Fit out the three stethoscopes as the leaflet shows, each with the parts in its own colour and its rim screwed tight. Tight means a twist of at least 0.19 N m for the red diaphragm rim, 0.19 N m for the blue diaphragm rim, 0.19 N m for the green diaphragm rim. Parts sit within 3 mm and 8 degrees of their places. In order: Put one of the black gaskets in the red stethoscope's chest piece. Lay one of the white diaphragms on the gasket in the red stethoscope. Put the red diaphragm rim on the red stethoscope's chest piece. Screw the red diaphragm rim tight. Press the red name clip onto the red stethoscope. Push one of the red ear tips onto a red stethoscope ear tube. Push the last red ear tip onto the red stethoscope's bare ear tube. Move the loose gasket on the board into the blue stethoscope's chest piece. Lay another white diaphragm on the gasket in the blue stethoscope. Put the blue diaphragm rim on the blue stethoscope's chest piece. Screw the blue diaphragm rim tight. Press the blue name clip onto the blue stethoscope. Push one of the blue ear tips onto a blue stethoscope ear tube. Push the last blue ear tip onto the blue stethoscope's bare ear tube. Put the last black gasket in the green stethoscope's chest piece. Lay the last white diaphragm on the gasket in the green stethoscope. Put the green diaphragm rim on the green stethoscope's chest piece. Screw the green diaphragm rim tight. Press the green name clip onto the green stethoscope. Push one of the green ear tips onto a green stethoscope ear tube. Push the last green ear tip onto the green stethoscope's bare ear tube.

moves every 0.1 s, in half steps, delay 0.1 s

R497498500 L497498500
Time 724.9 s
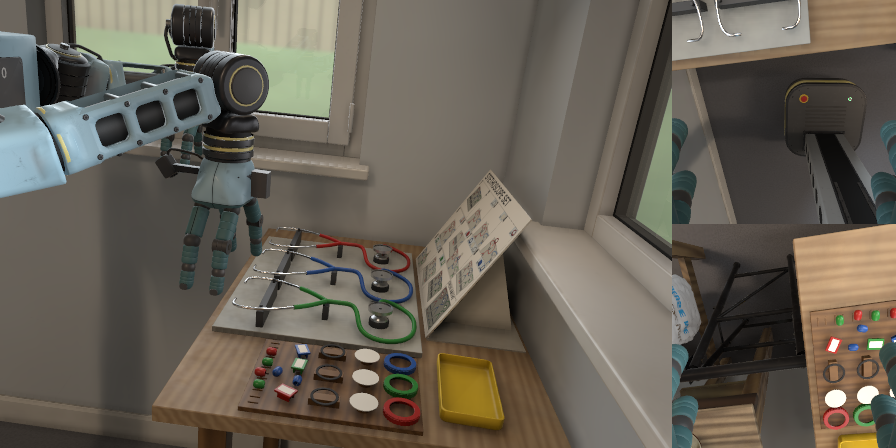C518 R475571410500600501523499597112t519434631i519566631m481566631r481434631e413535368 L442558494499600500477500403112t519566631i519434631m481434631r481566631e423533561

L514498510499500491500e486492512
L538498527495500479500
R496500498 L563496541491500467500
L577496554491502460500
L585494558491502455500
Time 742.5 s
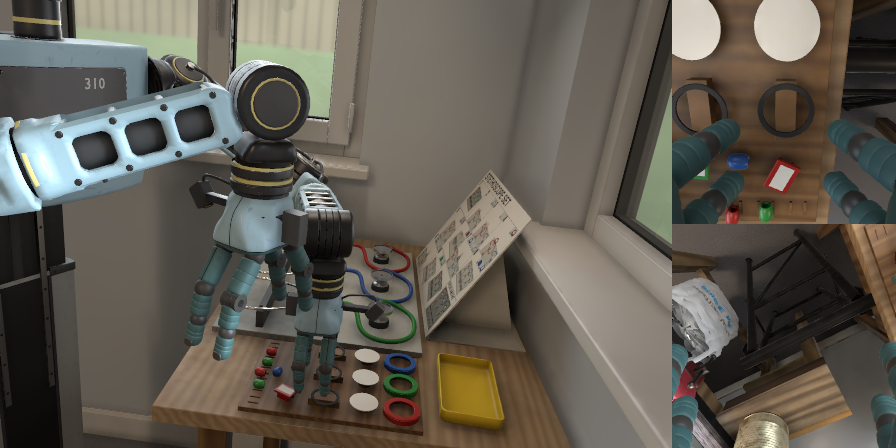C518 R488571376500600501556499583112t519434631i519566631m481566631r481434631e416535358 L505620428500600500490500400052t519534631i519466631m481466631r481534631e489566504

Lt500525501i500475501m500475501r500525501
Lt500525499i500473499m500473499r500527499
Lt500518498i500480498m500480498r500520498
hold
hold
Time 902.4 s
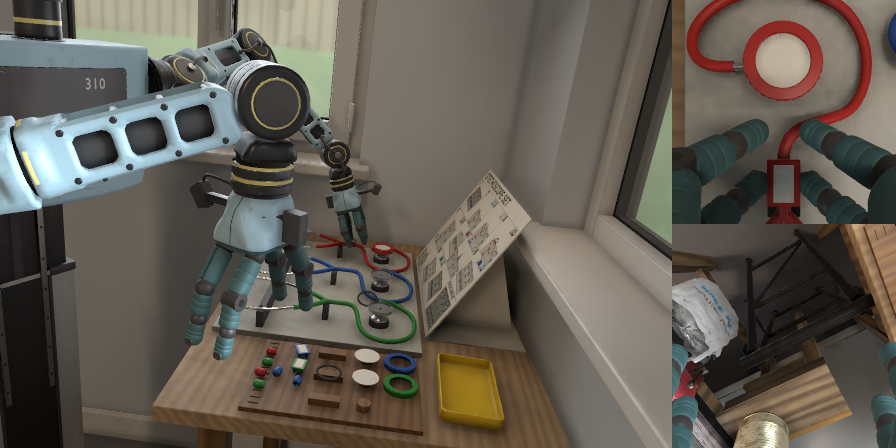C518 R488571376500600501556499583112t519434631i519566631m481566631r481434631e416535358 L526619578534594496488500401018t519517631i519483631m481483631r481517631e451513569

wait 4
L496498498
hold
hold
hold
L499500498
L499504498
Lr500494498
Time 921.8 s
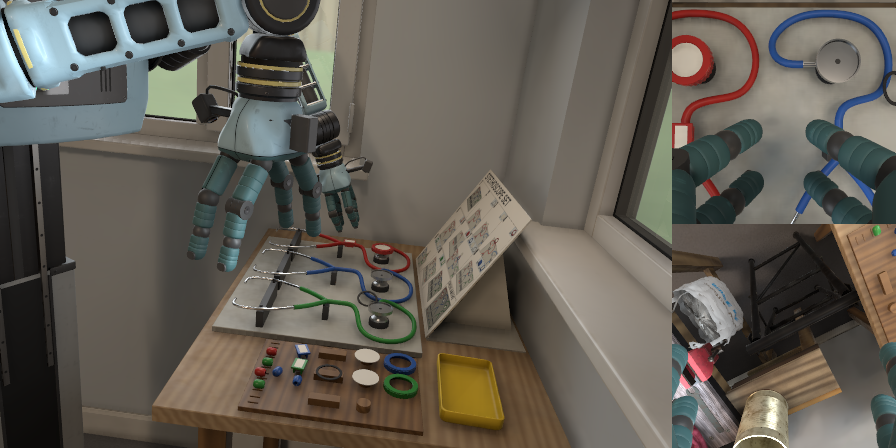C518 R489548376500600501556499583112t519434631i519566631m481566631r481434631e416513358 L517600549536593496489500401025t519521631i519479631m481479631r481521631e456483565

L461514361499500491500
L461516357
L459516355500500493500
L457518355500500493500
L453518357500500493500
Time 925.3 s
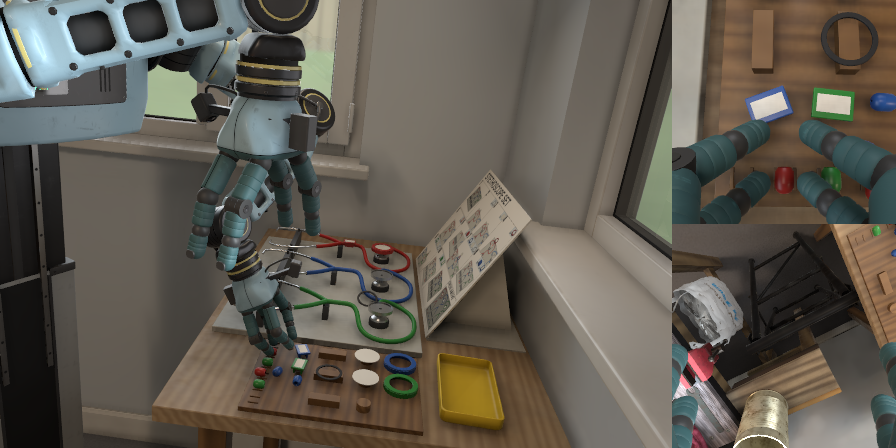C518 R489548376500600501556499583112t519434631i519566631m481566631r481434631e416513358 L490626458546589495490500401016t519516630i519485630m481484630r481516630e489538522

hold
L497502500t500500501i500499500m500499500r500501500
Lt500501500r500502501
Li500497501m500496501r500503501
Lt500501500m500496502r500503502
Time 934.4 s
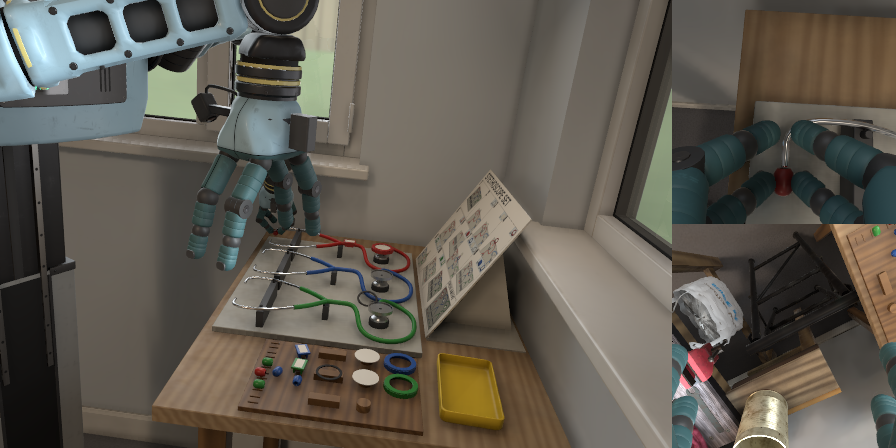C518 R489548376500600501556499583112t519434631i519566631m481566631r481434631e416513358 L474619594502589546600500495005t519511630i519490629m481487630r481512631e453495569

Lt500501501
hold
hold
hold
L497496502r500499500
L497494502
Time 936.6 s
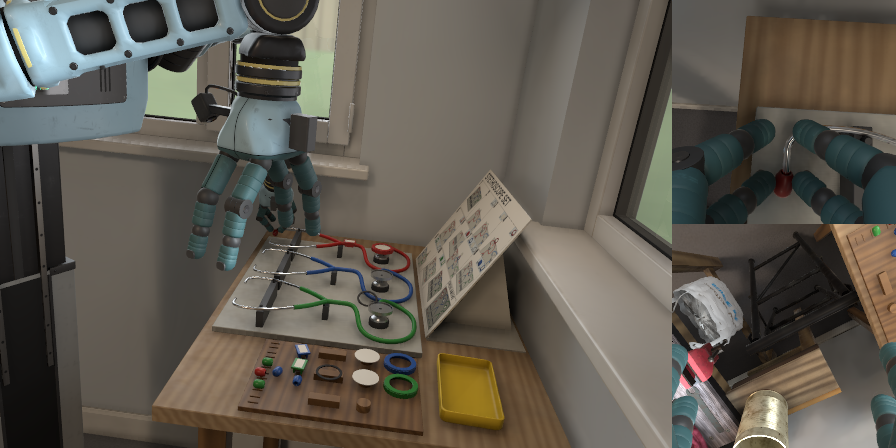C518 R489548376500600501556499583112t519434631i519566631m481566631r481434631e416513358 L474618594502589546600500495010t519513631i519487631m481487631r481513631e453494569

L497506478
L498514480
L497520485
L498516490
hold
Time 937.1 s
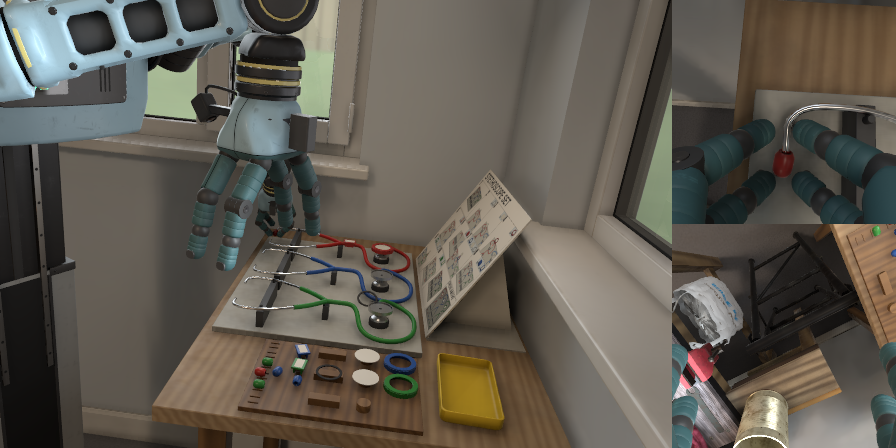C518 R489548376500600501556499583112t519434631i519566631m481566631r481434631e416513358 L474621591502589546600500495010t519513631i519487631m481487631r481513631e454496569

hold
L497500500
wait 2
L496498501t500498499i500504498m500504498r500497499
L497498502t500491497i500514494m500514494r500487495
L495496503t500497499i500505498m500505498r500496499
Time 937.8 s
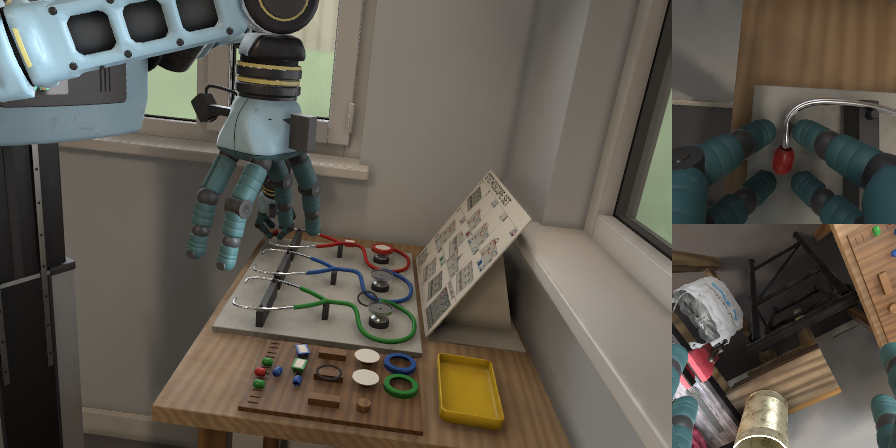C518 R489548376500600501556499583112t519434631i519566631m481566631r481434631e416513358 L474622591502589546600500495007t519512631i519488631m481488631r481512631e455497569

L496494505t500491496i500514494m500514494r500487494
L496492508t500500501i500500501m500501500r500499500
L497492510t500493497i500510496m500510495r500489495
L497494510t500501501i500499501m500500501r500500501
L498494511t500498499i500504499m500505499r500495499
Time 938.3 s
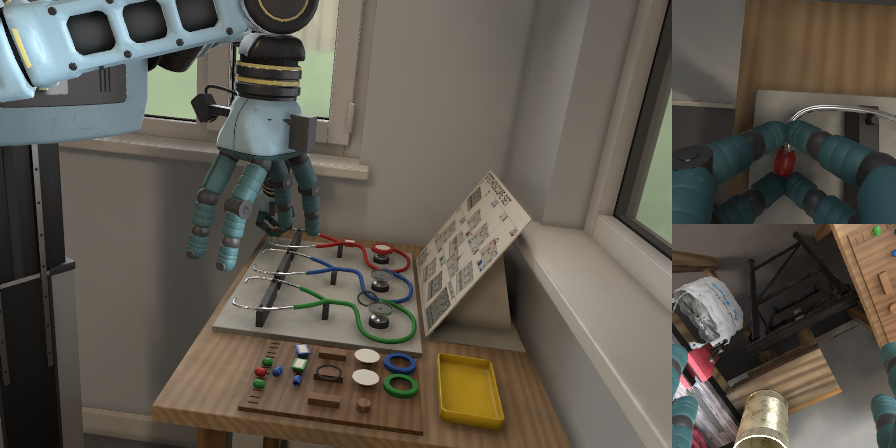C518 R489548376500600501556499583112t519434631i519566631m481566631r481434631e416513358 L474621591502589546600500495000t519507630i519495629m481494629r481506629e454496569

L499496513t500500501i500500501m500499501r500501501
L499498516t500497499i500504499m500504499r500497499
Lt500501501i500496502m500497502r500504502
L499500513m500497502r500505503
Lm500497502r500506503
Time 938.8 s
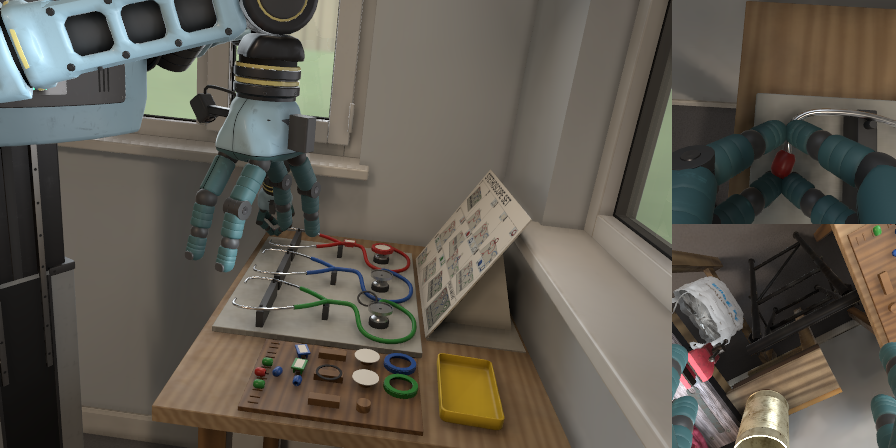C518 R488548376500600501556499583112t519434631i519566631m481566631r481434631e416513358 L474620592502589546600500495000t519508631i519493630m481492630r481506629e454496569

Lm500498501r500505502
hold
Lr500499500
Lm500503499
Lm500504499r500498499
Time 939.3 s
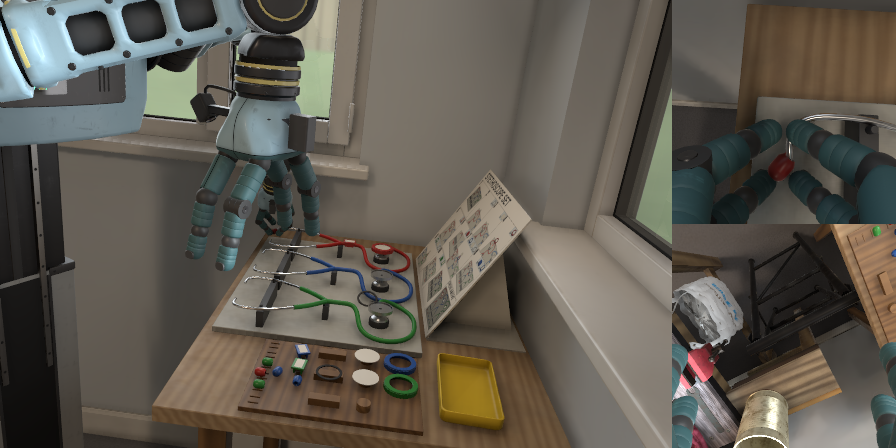C518 R488548376500600501556499583112t519434631i519566631m481566631r481434631e416513358 L474620593502589546600500495002t519509631i519491631m481487632r481511632e454496569

hold
R497498502 L500500503m500505499
L499500498m500506499
L498500494m500506498
L496502491m500506498
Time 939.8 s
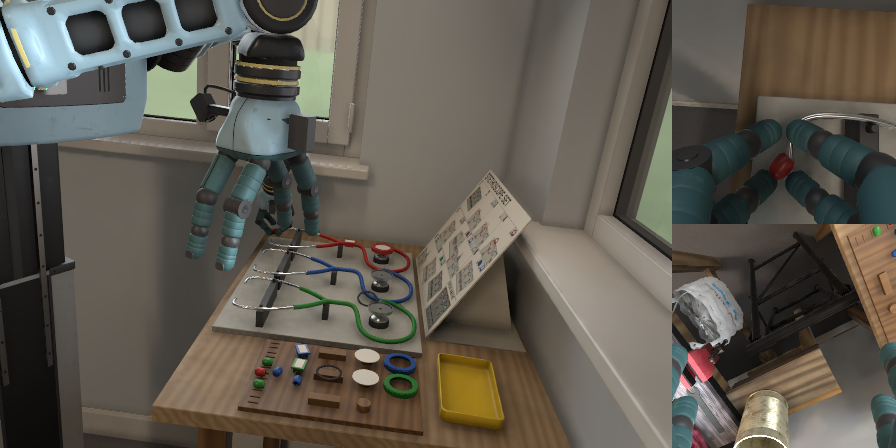C518 R488548376500600501556499583112t519434631i519566631m481566631r481434631e416513358 L474620593502589546600500495002t519509631i519491631m481488632r481509631e454496569

L496502491m500506498
hold
hold
L498498497
hold
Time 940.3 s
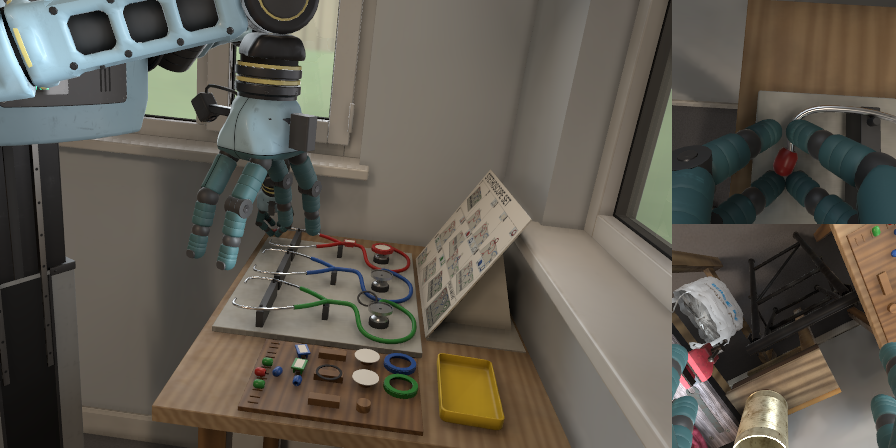C518 R489548377500600501556499583112t519434631i519566631m481566631r481434631e416513358 L473621591502589546600500495002t519509631i519491631m481493631r481509631e454496569

Lm500501500
Lm500500499
Lm500499500
Lt500506500i500494500m500492500r500506500
Lt500509500i500491500m500489501r500509500
L497498502m500490501
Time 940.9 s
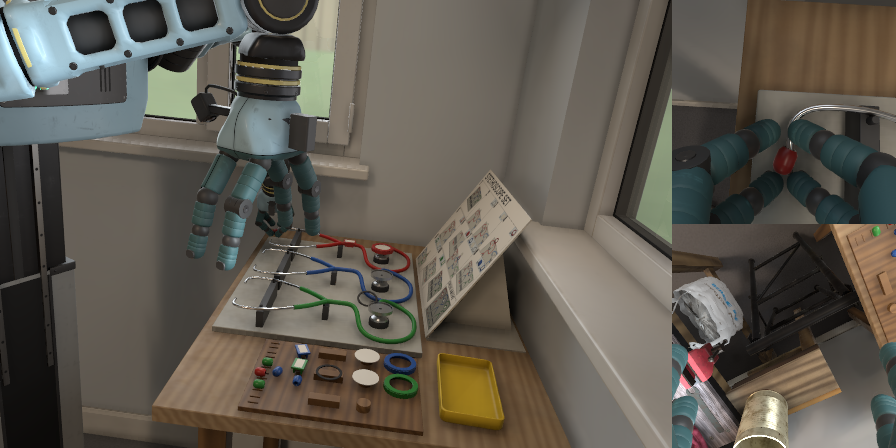C518 R489548376500600501556499583112t519434631i519566631m481566631r481434631e416513358 L473620591502589546600500495007t519512631i519489631m481490630r481511631e454496569

L497496507
L498496514t500502500
L499496516
L499498516
L498498511
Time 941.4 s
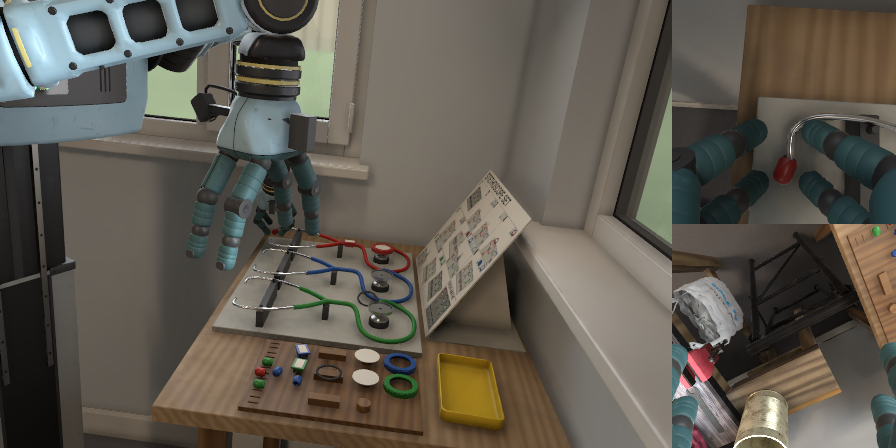C518 R489548376500600501556499583112t519434631i519566631m481566631r481434631e416513358 L474620593502589546600500495020t519518631i519482631m481482631r481518631e454496569

hold
hold
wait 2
Lt500495500i500506500m500506500r500495500
hold
Lt500495500
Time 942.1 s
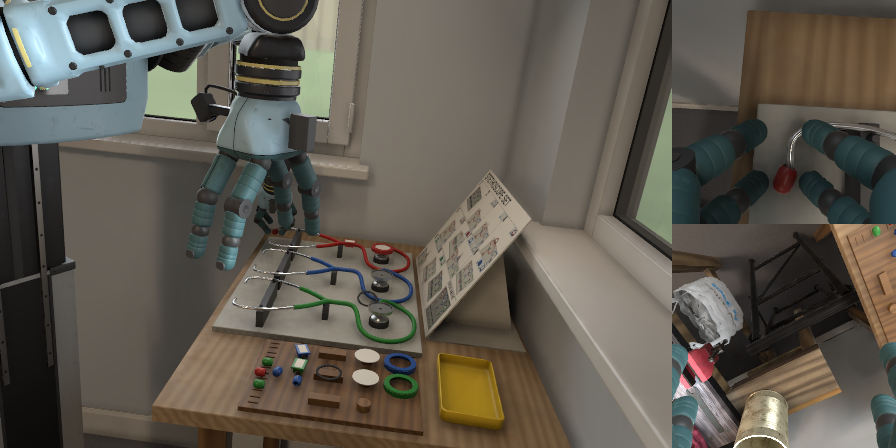C518 R489548376500600501556499583112t519434631i519566631m481566631r481434631e416513358 L474620594502589546600500495019t519517631i519483631m481483631r481517631e454496569

Lt500499500i500502499m500502499r500499500
Lt500496498i500508497m500509496r500492497
Lt500492496i500514493m500516492r500485493
L500498500t500491496i500515493m500518492r500483492
Lt500493497i500512494m500518492r500482492
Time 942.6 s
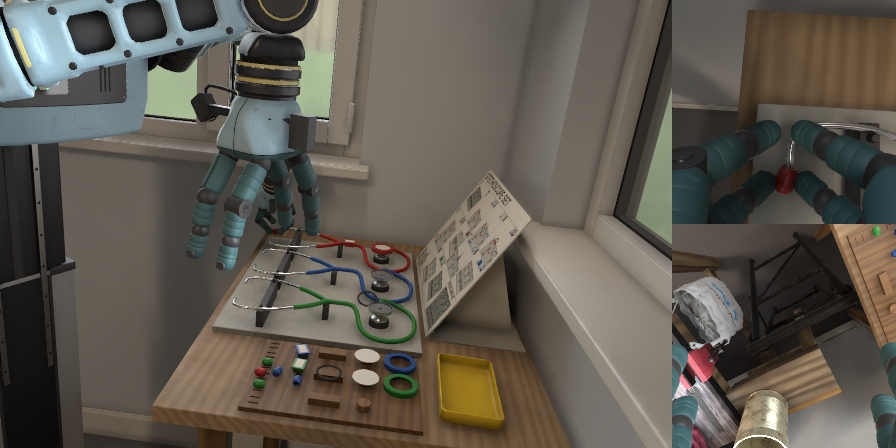C518 R489548376500600501556499583112t519434631i519566631m481566631r481434631e416513358 L474620594502589546600500495001t519510629i519493629m481488631r481514631e454496569

L500500500t500494497i500509495m500518491r500482491
L502500499i500509495
hold
L503498498r500482492
hold
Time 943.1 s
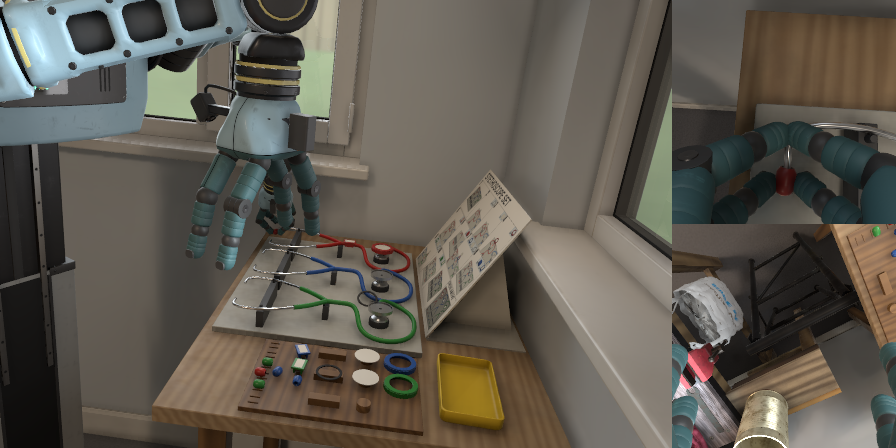C518 R488548376500600501556499583112t519434631i519566631m481566631r481434631e416513358 L474620594502589546600500495000t519508628i519496627m481489630r481513630e454496569

Lm500518491r500482491
Lm500519491
hold
hold
L500500500i500510495
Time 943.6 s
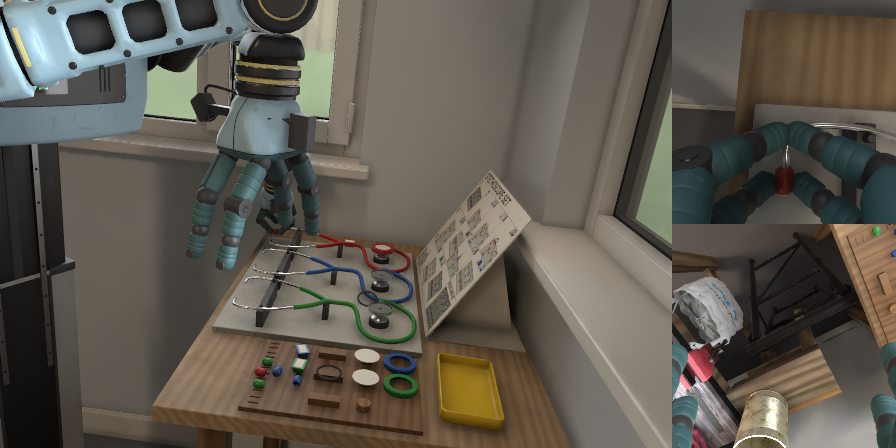C518 R488548377500600501556499583112t519434631i519566631m481566631r481434631e416513358 L474620594502589546600500495000t519508628i519496627m481488630r481512630e454496569

L501498502
L501498504
L500498507
L501498509
L502498510
L501498509
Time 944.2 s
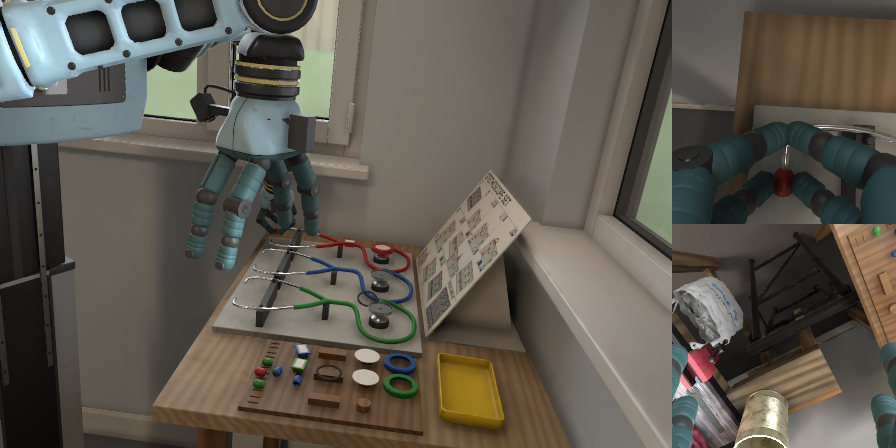C518 R488548376500600501556499583112t519434631i519566631m481566631r481434631e416513358 L474620595502589546600500495000t519508628i519496627m481488630r481512630e454496569

hold
Lt500494497r500483492
Lm500520490
Li500510494
Lr500482492
Lt500493497i500511494m500522490r500481491
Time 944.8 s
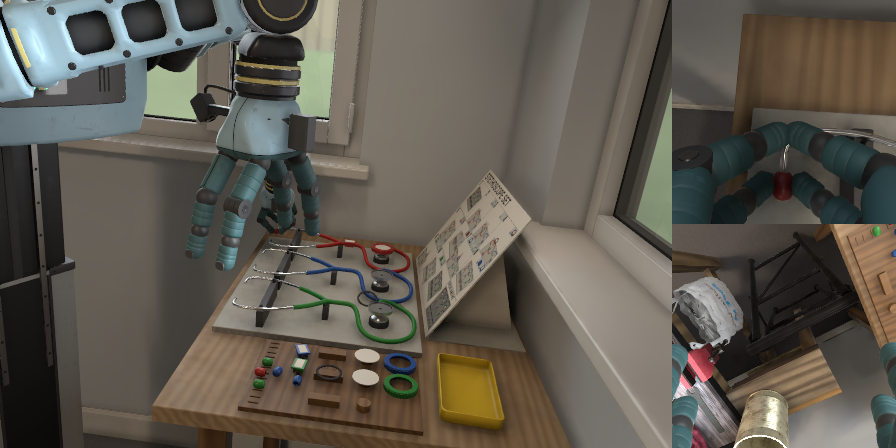C518 R488548376500600501556499583112t519434631i519566631m481566631r481434631e416513358 L475620595502589546600500495000t519508628i519497627m481488630r481512629e454496569

L498500504t500486492i500520486m500531481r500472483
Lt500483490i500525482m500535476r500467478
Lt500483490m500536476
L498500504i500525482r500467478
Lm500536476
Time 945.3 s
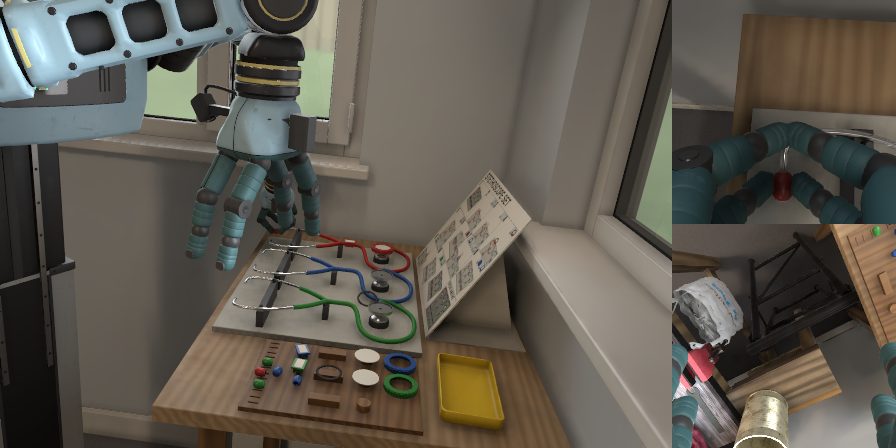C518 R488548376500600501556499583112t519434631i519566631m481566631r481434631e416513358 L475620595502589546600500495000t519507627i519497627m481488630r481511629e454496569

hold
hold
hold
hold
hold
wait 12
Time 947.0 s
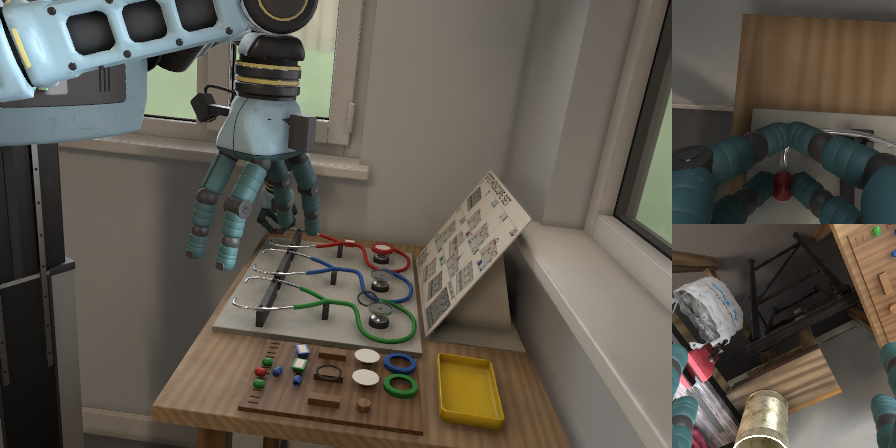C518 R488548376500600501556499583112t519434631i519566631m481566631r481434631e416513358 L475620595502589546600500495000t519507627i519497627m481488630r481511629e454496569

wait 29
L498500504
hold
L497502507
hold
L497500507
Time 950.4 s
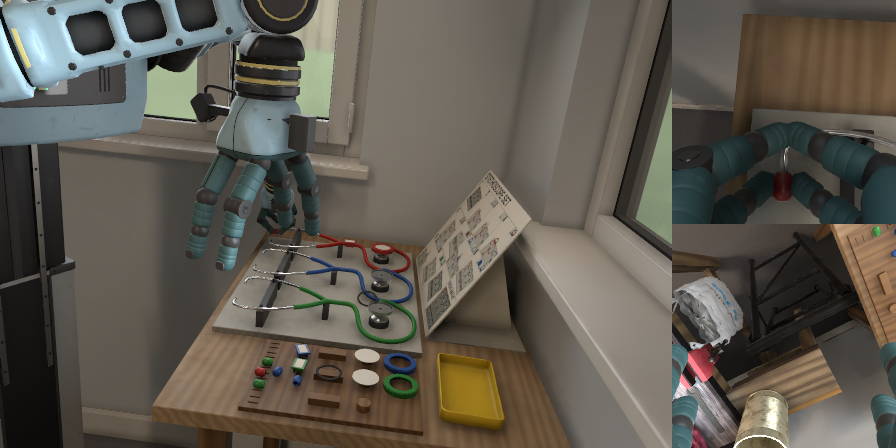C518 R488548376500600501556499583112t519434631i519566631m481566631r481434631e416513358 L475620595502589546600500495000t519507627i519497627m481488630r481511629e454496569

hold
hold
L499500506
hold
hold
hold
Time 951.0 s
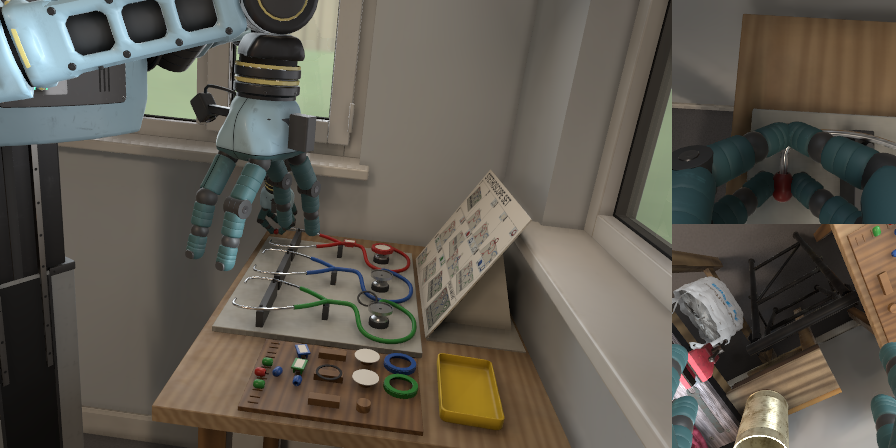C518 R488548376500600501556499583112t519434631i519566631m481566631r481434631e416513358 L475620596502589546600500495000t519507627i519497627m481488630r481511629e455496569

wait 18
L499500508
L500500510
L498500511
L499500513
Le497504502
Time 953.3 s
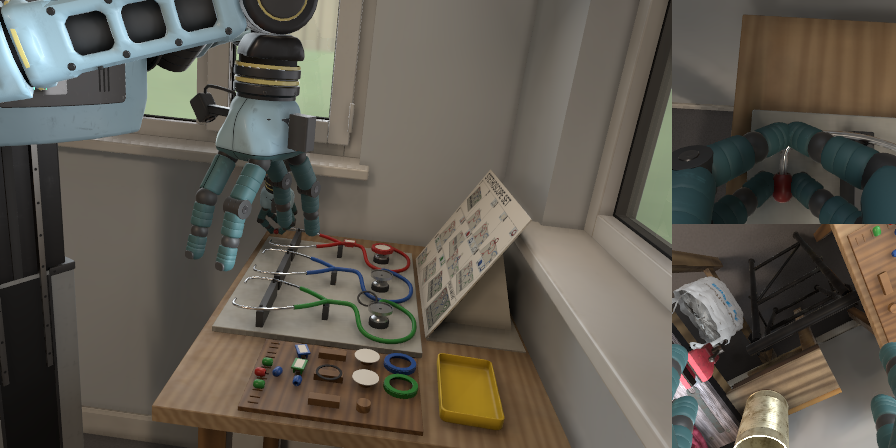C518 R488548376500600501556499583112t519434631i519566631m481566631r481434631e416513358 L475620596502589546600500495000t519507627i519497627m481488630r481511629e455496569

hold
hold
hold
hold
hold
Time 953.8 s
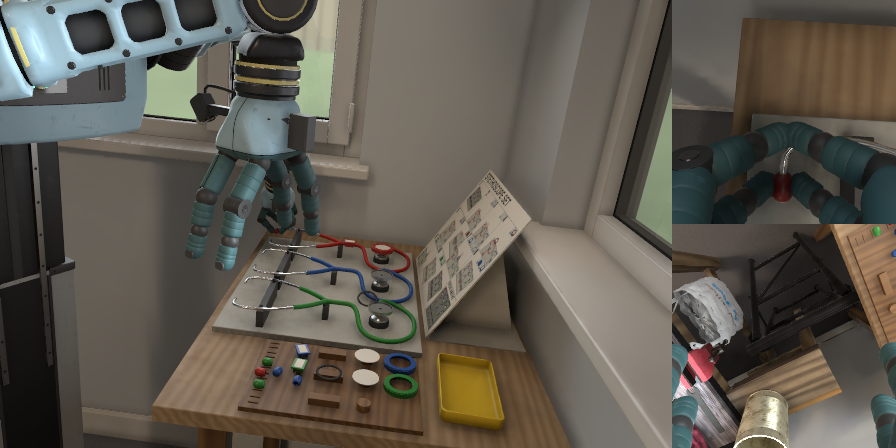C518 R488548376500600501556499583112t519434631i519566631m481566631r481434631e416513358 L475620597502589546600500495000t519507627i519497627m481488630r481511629e454496569

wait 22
L498500501
L498498497
hold
hold
hold
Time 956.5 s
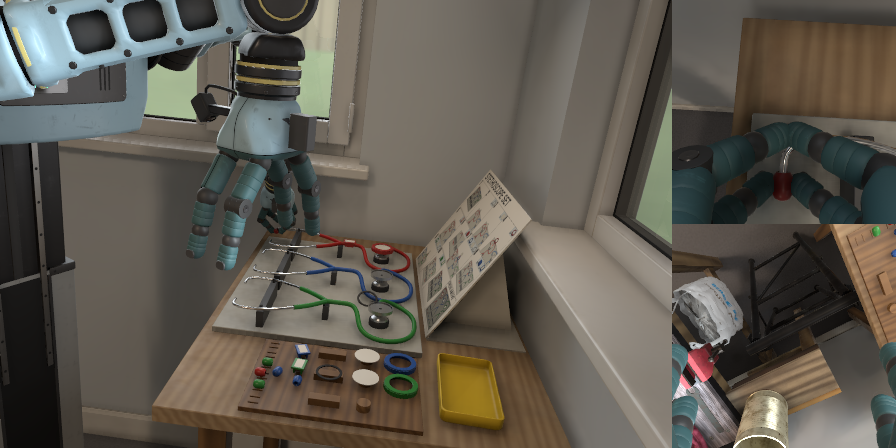C518 R489548377500600501556499583112t519434631i519566631m481566631r481434631e416513358 L475620597502589546600500495000t519507627i519497627m481488630r481511629e454496569

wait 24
Li500524482m500535476r500468478
L496494498t500490495i500516490m500527484r500476486
L498474497t500503501i500497500m500508496r500494497
L498454490500498500500t500512503i500484504m500493500r500508501
L502444462497490500500t500513504i500482505m500491501r500510502
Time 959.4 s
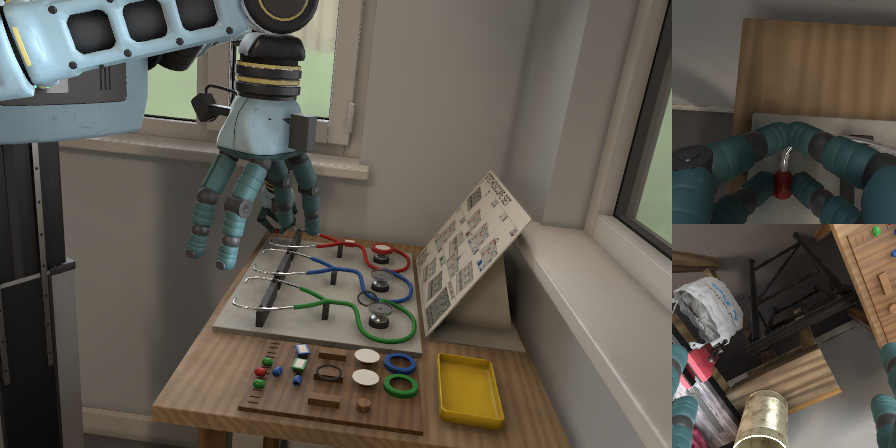C518 R489548377500600501556499583112t519434631i519566631m481566631r481434631e416513358 L475620596502589546600500495000t519508628i519497627m481487630r481511630e453495569

L508450431493480497500t500510503i500485504m500489502r500512503
L512464402489470495500m500494501r500507501
L513478383484464494500r500502500
L515486372484462494500
L516490369482460495500
